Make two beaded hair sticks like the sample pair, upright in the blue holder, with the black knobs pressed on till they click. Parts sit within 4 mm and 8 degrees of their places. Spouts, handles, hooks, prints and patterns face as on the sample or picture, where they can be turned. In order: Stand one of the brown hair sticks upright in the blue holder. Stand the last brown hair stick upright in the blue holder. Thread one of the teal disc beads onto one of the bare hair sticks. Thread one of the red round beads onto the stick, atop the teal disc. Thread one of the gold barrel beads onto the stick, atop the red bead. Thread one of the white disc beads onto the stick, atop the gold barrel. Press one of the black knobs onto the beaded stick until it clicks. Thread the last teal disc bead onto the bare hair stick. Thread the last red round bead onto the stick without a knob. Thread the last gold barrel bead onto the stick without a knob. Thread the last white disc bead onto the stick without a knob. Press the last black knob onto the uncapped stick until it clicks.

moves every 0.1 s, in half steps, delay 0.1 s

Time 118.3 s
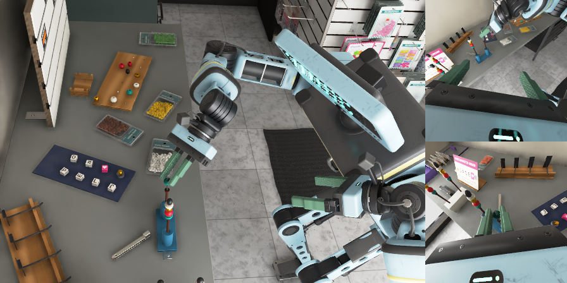C547 R493720420448558437423499564017e526706529 L569693400425550543562529573110e624719323

R500538500
R500524500
R500514500
R500512500
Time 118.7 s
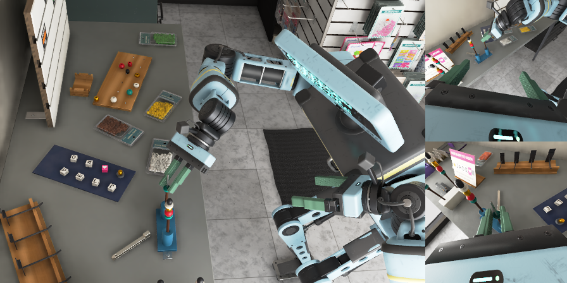C547 R493726420447557437423499564017e525710530 L569693400425550543562529573110e624719323

hold
R498512498502502498500
hold
hold
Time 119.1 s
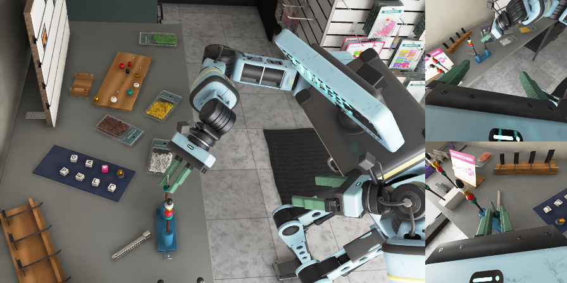C547 R493726420447556437423499564017e525711530 L569693400425550543562529573110e624719323

R500512500502500498510
hold
hold
hold
